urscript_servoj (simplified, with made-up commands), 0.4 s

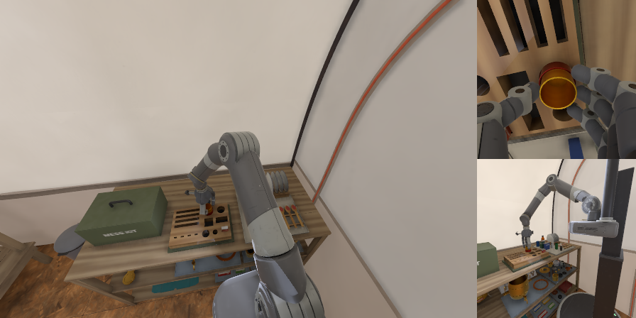R joints -3 51 20 96 -41 43 50, 611 168 108, 2 -3 -100, 93 -37 3, 46, tips 0 -34 176, 30 28 177, 0 36 179, -30 28 177. Torso joints 841. Base. Camera 22 134 960, 74 -21 -64, -27 -96 0
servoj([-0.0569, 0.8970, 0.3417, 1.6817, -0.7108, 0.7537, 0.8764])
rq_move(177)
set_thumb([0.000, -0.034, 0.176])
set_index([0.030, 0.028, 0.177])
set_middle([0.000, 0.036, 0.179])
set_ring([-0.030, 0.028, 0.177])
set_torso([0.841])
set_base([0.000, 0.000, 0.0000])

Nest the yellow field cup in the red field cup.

servoj([-0.0642, 0.9170, 0.3320, 1.6766, -0.7128, 0.7352, 0.8878])
rq_move(203)
set_thumb([0.000, -0.028, 0.175])
set_middle([0.000, 0.026, 0.177])
set_base([0.000, 0.000, 0.0005])
